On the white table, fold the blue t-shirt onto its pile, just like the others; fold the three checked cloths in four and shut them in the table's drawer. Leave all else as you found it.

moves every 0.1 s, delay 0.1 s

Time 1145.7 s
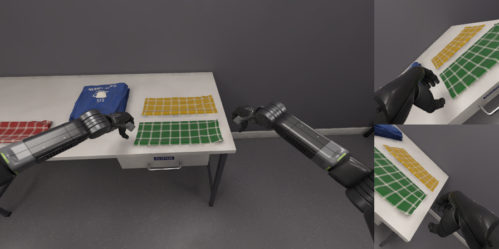C545 R557636384497599517478483596040t515520624i521575625m504574625r487575622l473577610e607594286 L438636375502599517488517402040t515480624i521426625m504426625r487425622l472423609e386580280 E497545

hold
hold
hold
hold
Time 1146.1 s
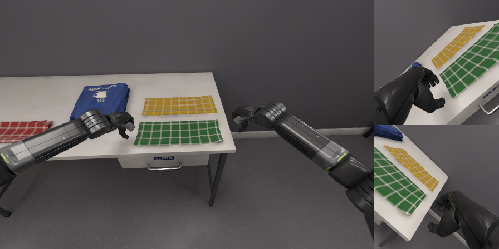C545 R557636384497599517478483596040t515520624i521575625m504574625r487575622l473577610e607594286 L438636375502599517488517402040t515480624i521426625m504426625r487425622l472423609e386580281 E497545

L506504485504499500500i500501500m500501500r500501500l500501500
L513509471507498500500t500499500i500502500m500502500r500502500
L517513462509498499500
L516511464510498499500t500498500l500502500
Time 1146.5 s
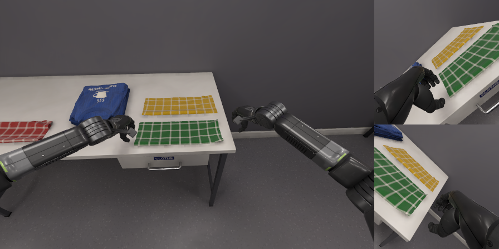C545 R557636384497599517478483596040t515520624i521575625m504574625r487575622l473577610e607594286 L440638370502598521490521403039t515480624i521427625m504426625r487426622l472424609e384583277 E497545

L516512464510498499500t500495500i500502500m500501500r500501500
L517512465509498499500t500498500i500501500m500501500r500501500
L518515467509498499500t500496500i500502500m500502500r500501500e503522482
L519516472510497499500t500501500i500500501m500501500e507523485
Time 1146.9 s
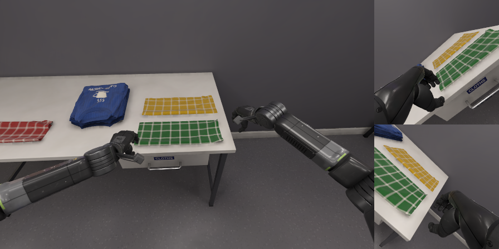C545 R557636384497599517478483596040t515520624i521575625m504574625r487575622l473577610e607594286 L447643356502594535493535407033t515477624i521429625m504428625r488427622l472426609e382592268 E497545

L521521478511497500500i500500501
L523525484511497500500i500499500
L524529490512497500500i500500499
L524530493513496500500
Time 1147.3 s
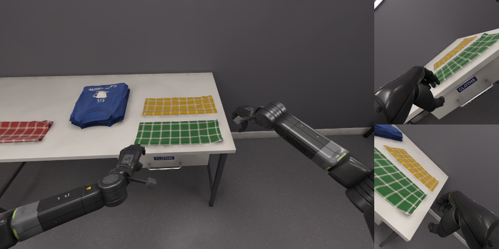C545 R557636384497599517478483596040t515520624i521575625m504574625r487575622l473577610e607594286 L455651348501588548497548412033t515477624i521429626m504429625r488428622l472426609e387603262 E497545

L525531494513496500500e533533494
L525531494513496500500e535530496
L523529496512497500500
L521528497511497500500
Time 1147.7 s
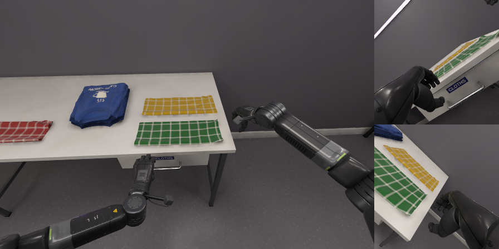C545 R557636384497599517478483596040t515520624i521575625m504574625r487575622l473577610e606594287 L465663346498578563502563422034t515478624i521429625m504429625r488428622l472426609e400616260 E497545

L516524501508498500500
L512521505
L508519509
L506518510
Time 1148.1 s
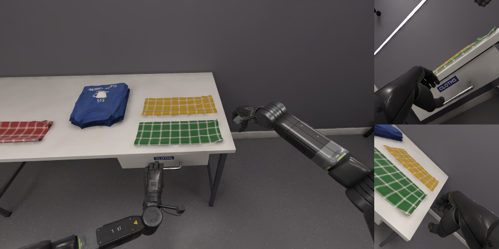C545 R557635384496599517478483596040t515520624i521575625m504574625r487575622l473577610e606594287 L472674347497570571504571430034t515478624i521429625m504429625r488428622l472426609e412624259 E497545

L505517510
L505517510
L506517510
L506516510
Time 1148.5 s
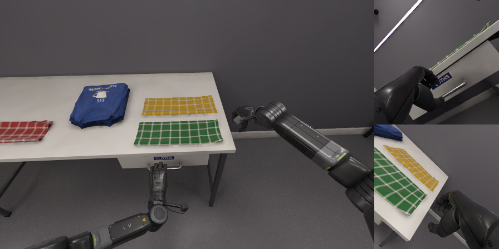C545 R557636384497599517478483596040t515520624i521575625m504574625r487575622l473577610e606594286 L474681352497570571503571430034t515478624i521429625m504429625r488428622l472426609e420626262 E497545

L503510506
hold
hold
hold
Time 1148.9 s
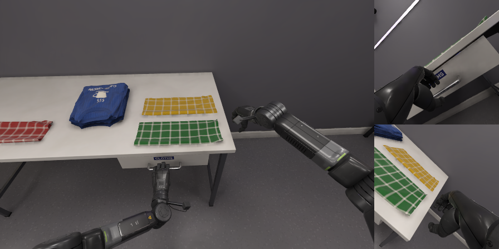C545 R557636384496599517478483596040t515520624i521575625m504574625r487575622l473577610e606594286 L476686354497571571503571430034t515478624i521429625m504429625r488428622l472426609e425626264 E497545

hold
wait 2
L499499500
hold
hold
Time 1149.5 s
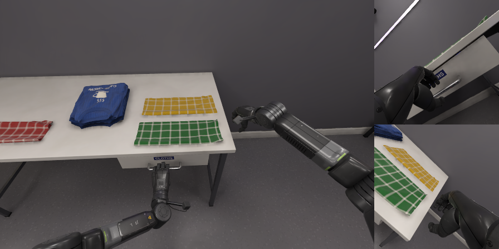C545 R557636384496599517478483596040t515520624i521575625m504574625r487575622l473577610e606594286 L476686354497571571503571429034t515478624i521429625m504429625r488428622l472426609e425626264 E497545

hold
L499502503i500501500r500501500l500501500
L499506507t500499500i500502500m500501500r500502500l500502500
L499508509t500496500i500501500
L499507508t500498500i500501500m500502500l501502500
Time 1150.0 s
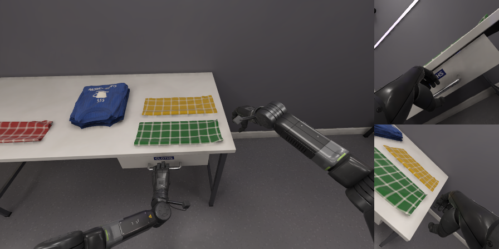C545 R557636384496599517478483596040t515520624i521575625m504574625r487575622l473577610e606594287 L476687356496571571504571429033t515477624i521430625m504429625r488429622l472427609e427626265 E497545

L499507508t500497500i500501500r500501500
L499508508t500493498i500504499m500503499r500501500
L499508509t500499500i500499500m500501500r500501500l500501500
L499507508t500502500i500500501
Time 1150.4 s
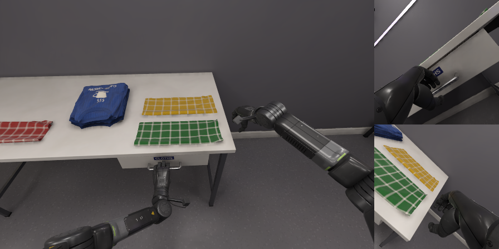C545 R557636384496599517478483596040t515520624i521575625m504574625r487575622l473577610e606594286 L475691360497571571504571430026t515473624i521432625m504432625r488430622l473428609e432626267 E497545

L499504505
Li500501500
hold
hold
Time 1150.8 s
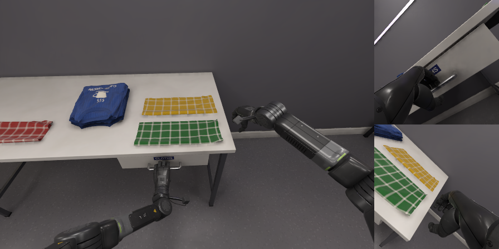C545 R557636384496599517478483596040t515520624i521575625m504574625r487575622l473577610e606594286 L475693362497571571503571429028t515475624i521432625m504432625r488431622l473429609e435625269 E497545

hold
Lt500499500i500502500m500503500r500503500l500503500
Lt500496500i500504500m500505500r500505500l500505500
Li500504500m500505500r500505500l500505500
Lt500497500i500504500m500505500r500505500l500505500
Lt500497500i500504500m500505500r500505500l500505500
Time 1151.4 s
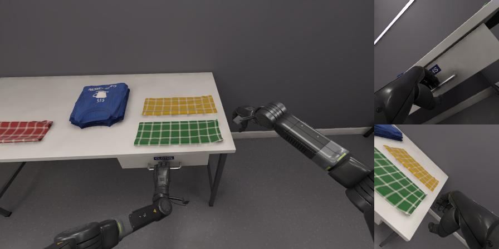C545 R557636384496599517478483596040t515520624i521575625m504574625r487575622l473577610e606594286 L475693362497571571503571429021t515472624i521435625m504436625r488435622l472433609e435625269 E497545

Lt500497500i500505500m500505500r500505500l500505500
Lt500497500i500505500m500505500r500505500l500505500
Lt500497500i500505500m500505500r500500499l501500500
Lt500497500i500505500m500505500r500499499l500499500
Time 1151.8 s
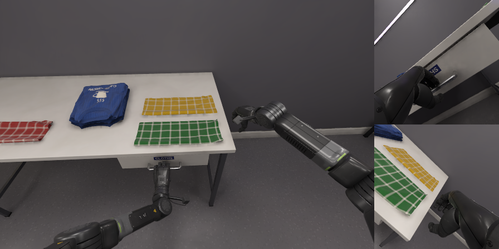C545 R557636384496599517478483596040t515520624i521575625m504574625r487575622l473577610e606594286 L475693362496571571503571430012t515468624i521441625m504442625r487440622l472439609e435625269 E497545

Lt500496501i500501500m500506500l500499500
Lt500496500m500500499
Lt499495500i500500499m500499499
Lt499494500
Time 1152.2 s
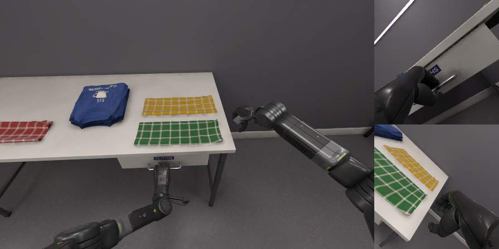C545 R557636384496599517478483596040t515520624i521575625m504574625r487575622l473577610e606594286 L475693362496571571503571429005t516464625i521442626m504446626r487439621l472438609e435625269 E497545

hold
Lt500498500r500499500
Lt501493497i499505499m500503499r500501500l500501500
Lt502483492i499511496m500506497l500502500
Lt504474486i499516494m501509496r500503499
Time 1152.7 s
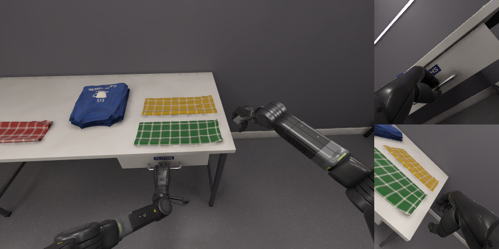C545 R557636384496599517478483596040t515520624i521575625m504574625r487575622l473577610e606594286 L475693362496571571503571429000t515458624i521442625m504445626r487438621l472438609e435625269 E497545

Lt504474486i499516493m501508496r501504499l501503499
Ll501504499
hold
Lt503477488
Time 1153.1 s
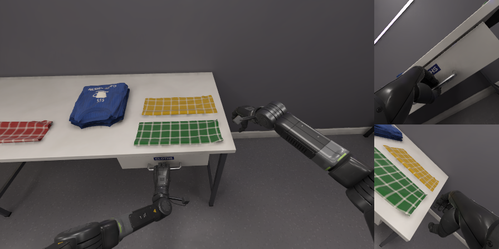C545 R557636384496599517478483596040t515520624i521575625m504574625r487575622l473577610e606594286 L475694362496571570503571429000t515454622i520444624m505448624r488441621l472438609e436625269 E497545

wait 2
L500496494
L500496489
L500496486
L501497486
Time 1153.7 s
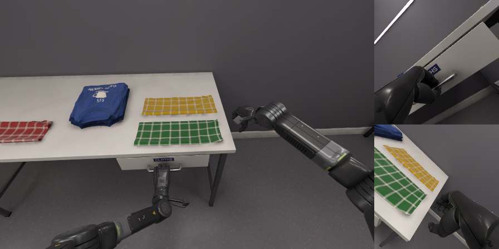C545 R557636384496599517478483596040t515520624i521575625m504574625r487575622l473577610e606594286 L475694360496571570503570429000t515454622i520445624m505448624r488442621l472438609e434626268 E497545

L501497486e493501496
L500496486
L500496486
L501497487
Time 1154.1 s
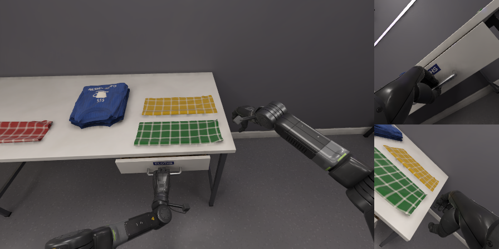C545 R557636384496599517478483596040t515520624i521575625m504574625r487575622l473577610e607594286 L476694355496571570503571429000t515454622i520445624m505448624r488442621l472438609e431627265 E497545

L501497486
L500497487
L500496491
hold
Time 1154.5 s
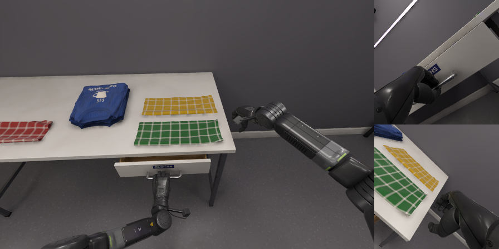C545 R557635384496599517478483596040t515520624i521575625m504574625r487575622l473577610e607594286 L476694350496571570503571429000t515454622i520445624m505448624r488442621l472438609e429627263 E497545

L500497498
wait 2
L500497488m500505498r500502499l501504499
L501497478
L501497471
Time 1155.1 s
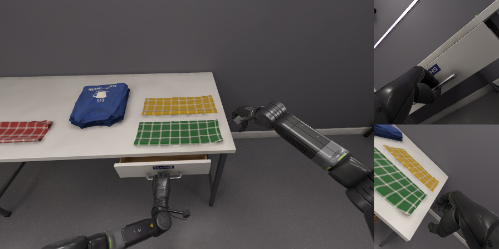C545 R557636384496599517478483596040t515520624i521575625m504574625r487575622l473577610e606594286 L476694349496571571503571429000t515455622i520445624m504448624r488442621l472438609e428628262 E497545

L501497470
L501497471
L501497471
L502497472t502477488
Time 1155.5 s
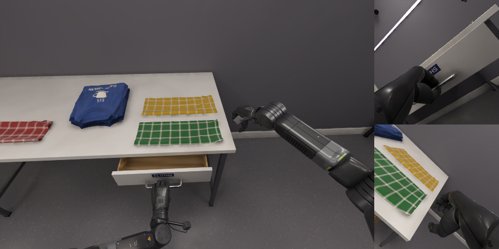C545 R557635384496599517478483596040t515520624i521575625m504574625r487575622l473577610e607594286 L476694338496571571503571429000t515455622i520445624m504448625r488442621l472439609e424629255 E497545

L502498471
L501498471
L501498471e494501488
L501498471e494501489
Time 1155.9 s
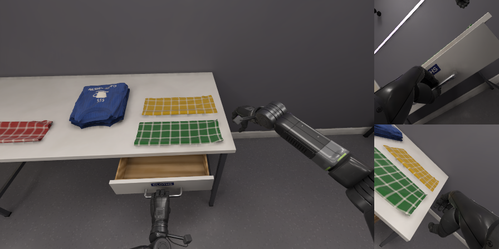C545 R557636384496599517478483596040t515520624i521575625m504574625r487575622l473577610e607594286 L477694327496571571503571429000t515455622i520445624m504448625r488442621l472439609e422630249 E497545

L502498471
L502498472
L501498473
L501498481
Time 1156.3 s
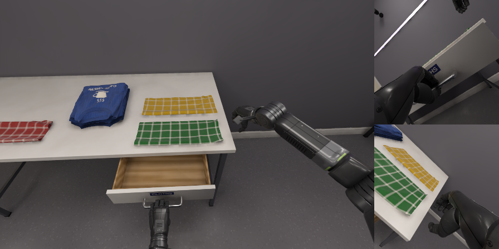C545 R557636384496599517478483596040t515520624i521575625m504574625r487575622l473577610e606594286 L478694317496571571503571429000t515455622i520445624m504448625r488442621l472439609e420631245 E497545

hold
hold
Lt503478489r500502499l502504499
hold
L500498496
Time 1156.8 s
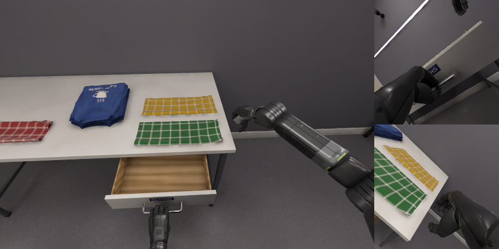C545 R557636384496599517478483596040t515520624i521575625m504574625r487575622l473577610e606594286 L478694312496571571503571429000t515455622i520445624m504448624r488442621l473439609e419631243 E497545

L500498491
L501498487
L501498485
L501498485
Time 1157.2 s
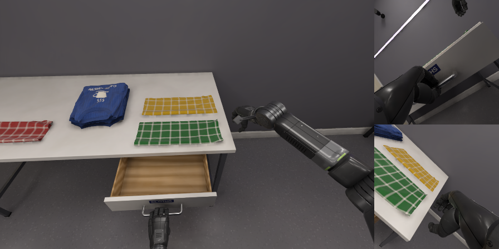C545 R557636384496599517478483596040t515520624i521575625m504574625r487575622l473577610e606594286 L478694310496571571503571429000t515455622i520445624m504448624r488442620l473439609e419631241 E497545

L501498485
L501498488
L501498492
hold
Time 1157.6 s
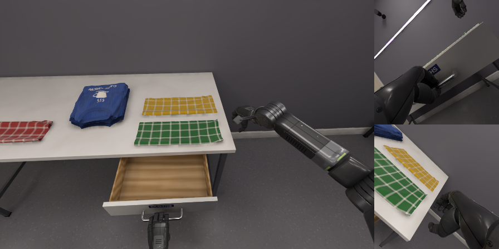C545 R557635384496599517478483596040t515520624i521575625m504574625r487575622l473577610e606594287 L478694305496571571503571429000t515455622i520445624m504448624r488442620l473439609e418631239 E497545

L500498498
hold
L500498498
L500498494
L501498491
L501498488
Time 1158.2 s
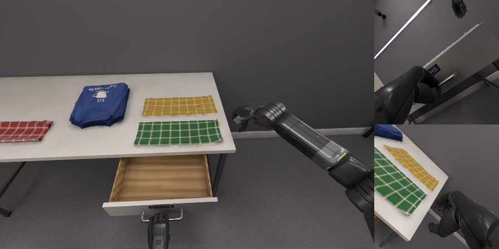C545 R557636384496599517478483596040t515520624i521575625m504574625r487575622l473577610e606594286 L478694305496571571503571429000t515455622i520445624m504448624r488442620l473439609e418631238 E497545

L501498488
L501498487
L501498487
L501498487t503479490i500513495m500504498l501504499
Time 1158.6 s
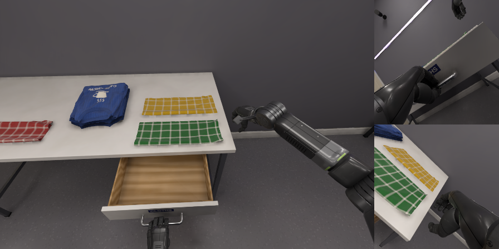C545 R557635384497599517478483596040t515520624i521575625m504574625r487575622l473577610e606594287 L478694301496571571503571429000t515455622i520445624m504448624r488442620l473439609e418631236 E497545

L501498488
L501498488
L501498488
L501498491
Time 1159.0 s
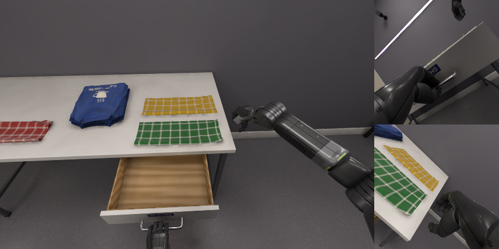C545 R557635384497599517478483596040t515520624i521575625m504574625r487575622l473577610e607594287 L479694297496571571503571429000t515455623i522445625m504448624r488442620l473439609e418631234 E497545

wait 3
Lt501489496i499506498m500502500r500501500l501502499
Lt501500500i500500501m500500501r500499500l500500501
Lt500501500i500499500m500499500l500499500
Lt500501499i500499499m500498499r500498500l500498500
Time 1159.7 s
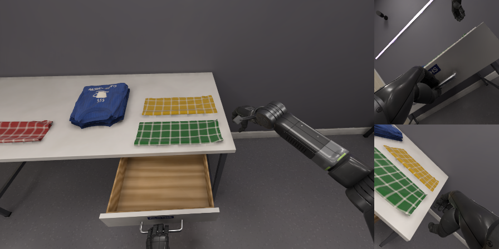C545 R557635384497599517478483596040t515520624i521575625m504574625r487575622l473577610e606594287 L479693295497571571503571429000t515456623i522444625m504448625r488442621l472438609e418631233 E497545

Lt500501499i500498499m500497499r500498500
Lt500501500i500497500m500497500r500497500l500497500
Lt500510500i500490500m500489500r500491500l500492500
Lt500517501i500487500m500487500r500490501l500490500
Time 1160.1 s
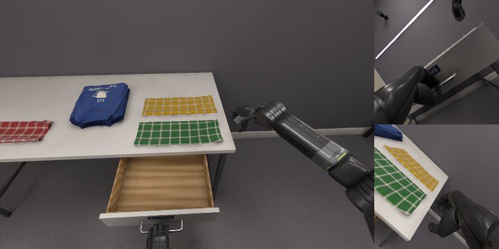C545 R557635384496599517478483596040t515520624i521575625m504574625r487575622l473577610e606594287 L479693295497571571504571430001t515459623i522442625m504445625r488439621l472436609e418631233 E497545

Lt500514501i499491500m500488500r500491501
Li499497501r500496500l500498500
Lr499500500l500501500
Lr500502500
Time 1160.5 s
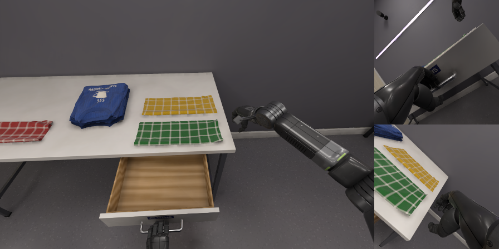C545 R557635384496599517478483596040t515520624i521575625m504574625r487575622l473577610e606594287 L479693295497571571504571430029t515474624i521430625m504431625r488428621l472427609e418631233 E497545

hold
Lm500501500
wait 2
L500494494t500501500i500499499m500499500r500499500l500499500e497498501
L500488489t500502501i500498500m500498501r500498500l500498500
L499483486t500502500
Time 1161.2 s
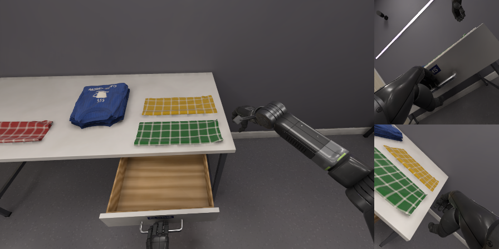C545 R557635384496599517478483596040t515520624i521575625m504574625r487575622l473577610e606594287 L479693294497571571503571429029t515475624i521431625m504431625r488430621l472428609e417631233 E497545

L498482488499500500500t500502500i500498500m500498500r500498500
L495478490497503500500
L492475494496507500500t500502500i500499500l500499500
L490470497495509500500m500499500
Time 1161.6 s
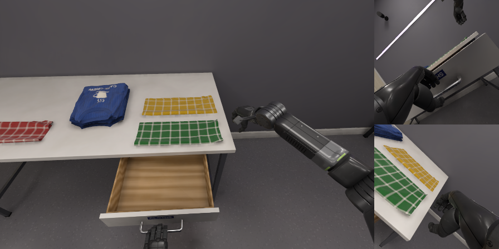C545 R557636384496599517478483596040t515520624i521575625m504574625r487575622l473577610e606594287 L478685289497572569502569428034t514478624i521428625m504428625r488428622l472426609e412629231 E497545

L489468499494510500500i500499500r500499500l500499500
L489467499493510500500l500499500
L488468500493510501500i500499500m500499500r500499500l500499500e465475509
L488468503494511501500e466472512
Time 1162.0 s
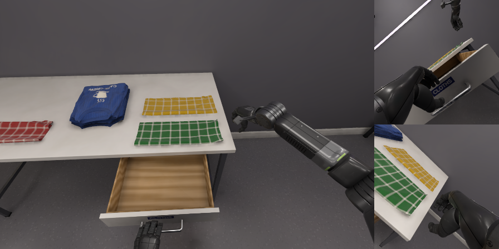C545 R557636384496599517478483596040t515520624i521575625m504574625r487575622l473577610e606594287 L475673288506578562492563423036t514479624i521427625m504428625r488427622l472425609e397621232 E497545

L489471506494511501500
L490473510493512502500
L491475514492513503500
L491476517491514504500
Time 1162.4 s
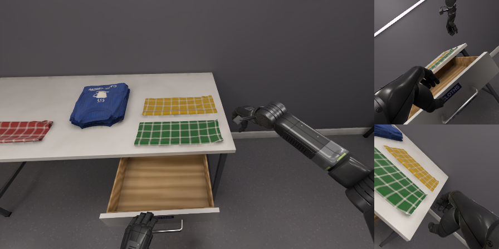C545 R557635384497599517478483596040t515520624i521575625m504574625r487575622l473577610e607594287 L471662290513584553478555419037t514479624i521427625m504427625r488426622l472425609e384609237 E497545

L491477518491514504500
L491477519492514504500
L492477519492514504500
L492478519492514504500
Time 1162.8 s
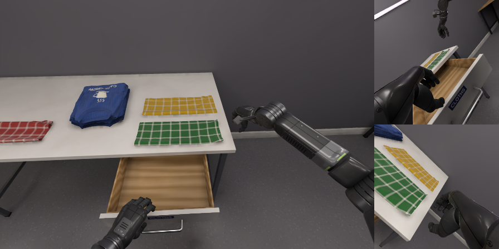C545 R557636384497599517478483596040t515520624i521575625m504574625r487575622l473577610e607594287 L467653296517590539459543419037t514479624i521427625m504427625r488426622l472425609e375595243 E497545

L492478518491514505500
L492478518491514505500
L493478517492513504500
L495486510495508502500
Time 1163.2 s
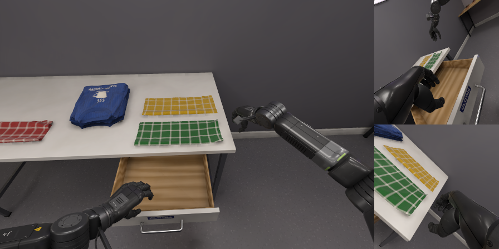C545 R557636384497599517478483596040t515520624i521575625m504574625r487575622l473577610e607594287 L464644304517595525441530425037t514479624i521427625m504427625r488426622l472425609e370581251 E497545

L498494503
hold
hold
hold
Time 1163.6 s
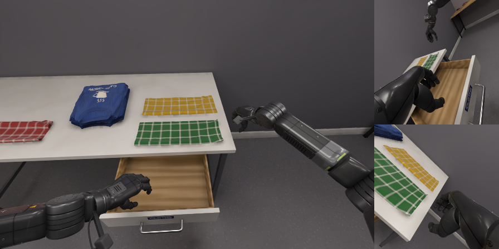C545 R557636384497599517478483596040t515520624i521575625m504574625r487575622l473577610e607594287 L463641306517597520435526428037t514479624i521427625m504427625r488426622l472425609e369576253 E497545

hold
hold
hold
L501499499
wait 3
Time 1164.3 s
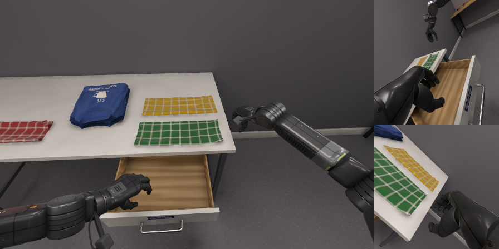C545 R557636384497599517478483596040t515520624i521575625m504574625r487575622l473577610e607594287 L463641306517597519436526428037t514479624i521427625m504427625r488426622l472425609e369576253 E497545

B503498503
B513493511
B526485522
L502500504499500500500 B539478533
B548473540
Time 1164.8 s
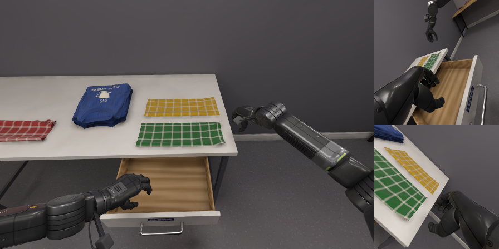C544 R557634385497598518478482596040t515520624i521575625m504574625r487575622l473577610e608594289 L464640307517596520436527428037t514479624i521427625m504427625r488426622l472425609e370576256 E497545

B552472543
L500500500 B551472542
B545476538
B534481529
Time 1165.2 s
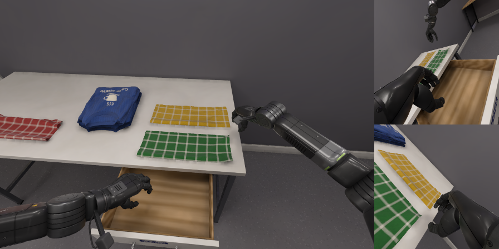C545 R556636384496599517478483596040t515520624i521575625m504574625r487575622l473577610e606594286 L463641306517597519436525428037t514479624i521427625m504427625r488426622l472425609e368576252 E497545

B520489518
hold
hold
hold
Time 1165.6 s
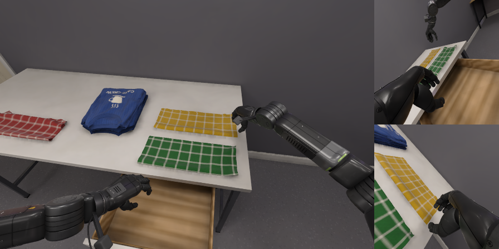C545 R556636383496599516478483596040t515520624i521575625m504574625r487575622l473577610e606593284 L463641304517597519435525428037t514479624i521427625m504427625r488426622l472425609e367576250 E497545

hold
hold
hold
hold
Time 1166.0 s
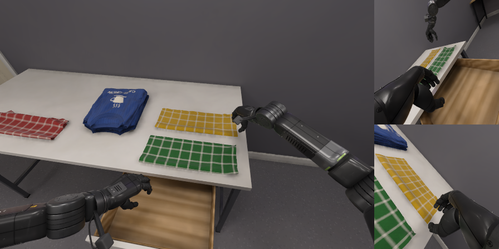C545 R557635385497599517478483596040t515520624i521575625m504574625r487575622l473577610e607594287 L463641306517597519436526428037t514479624i521427625m504427625r488426622l472425609e369576254 E497545

hold
hold
R490500497500495500500 L506501510499507501500
R480503497499490499500i500499500 L513502523499513502500
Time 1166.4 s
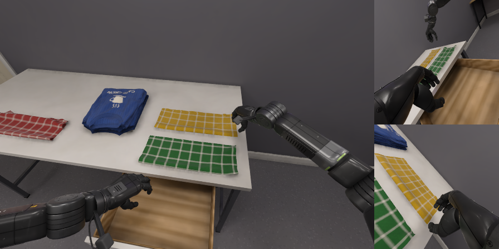C545 R557635384497599517478483596040t515520624i521575625m504574625r487575622l473577610e607594287 L463641306517597519436526428037t514479624i521427625m504427625r488426622l472425609e369576253 E497545

R474504498498487499500 L517502531499517503500
R474504498498487499500 L517502530498517503500
R474504497498487500500 L516502529498517503500
R475503496499487500500t500501500r500499500l500499500 L517502527499517502500e527462553
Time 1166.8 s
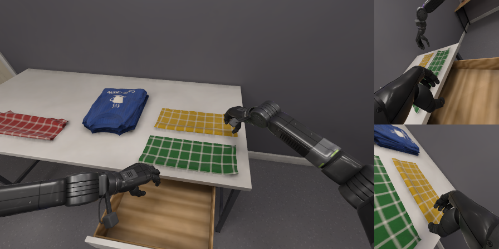C545 R548637383495599514463485592040t515519624i521574625m504574625r487575622l473577610e604594289 L469642316517598513421522443037t514479624i521427625m504427625r488426622l472425609e374572268 E497545

R478502496499489500500m500499500 L515501524499515502500e534455553
R481502496499491499500 L513501521499513502500e540449550
R482502496499491499500 L511501520499511502500e554443549
R483501497499491500500 L509500520500510502500e555450540
